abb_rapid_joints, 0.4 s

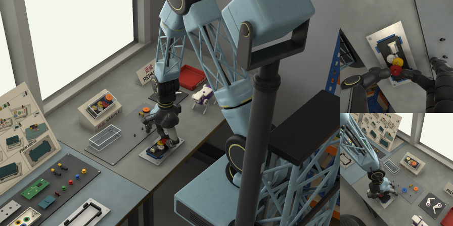R joints 5 34 -7 132 12 16 -5, 516 -100 837, -1 -1 -100, 95 -32 -1, 21, tips 0 -25 158, 30 95 176, 0 20 160, -30 95 176. Torso joints 515. Camera -540 1043 2237, 52 -57 -63, -73 -68 1
MoveAbsJ [5.5,33.5,-7.2,132.0,12.0,15.5,-4.7], vmax, fine, tool0;
g_MoveTo 21.2;
Set_thumb [0.0,-24.7,158.5];
Set_index [30.3,95.1,176.2];
Set_middle [0.0,19.8,160.2];
Set_ring [-30.3,94.7,176.5];
Set_torso [514.9];

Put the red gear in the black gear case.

MoveAbsJ [5.5,33.7,-7.2,131.9,12.0,15.4,-4.8], vmax, fine, tool0;
g_MoveTo 21.8;
Set_thumb [0.0,-25.7,158.5];
Set_index [30.3,95.8,176.1];
Set_middle [0.0,20.8,160.2];
Set_ring [-30.3,94.3,176.6];
